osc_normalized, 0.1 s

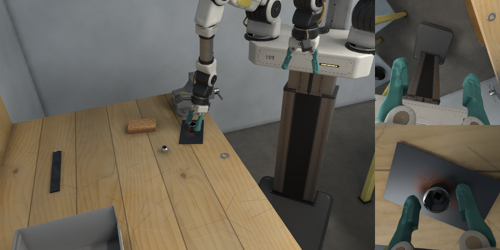R 341 -342 35, 29 -17 -94, -50 -86 0, 48. L 340 26 330, 0 0 -100, 0 -100 0, 72. Camera 1264 187 742, -71 -43 -55, -48 88 -6

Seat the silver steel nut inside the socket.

[0.001, -0.001, 0.068, 0.000, 0.000, 0.000, -0.33, 0.000, 0.000, 0.000, 0.000, 0.000, 0.000, -1.00]
